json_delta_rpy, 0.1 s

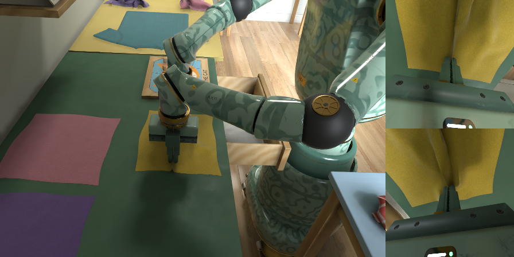R 545 74 773, 0 0 -100, 99 -10 0, 2. L 563 248 773, 0 0 -100, -100 9 0, 2. Base. Camera 577 760 1307, -9 -76 -65, -100 7 5

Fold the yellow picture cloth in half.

{"right": {"position": {"x": -0.2, "y": -0.9, "z": 1.0}, "grip": 0.15}, "left": {"position": {"x": -0.8, "y": 0.8, "z": 1.0}, "rotation": {"roll": 0.4, "pitch": 0.2, "yaw": 0.0}, "grip": 0.15}}
